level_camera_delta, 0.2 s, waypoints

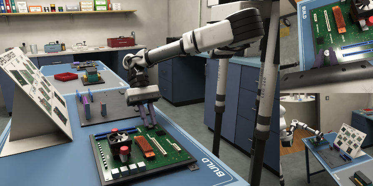R 19 302 635, 21 79 -58, -94 1 -33, 17. Base. Camera 335, -1 30 95, 100 5 0

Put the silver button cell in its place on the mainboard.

R500503500500500500512 B500500500
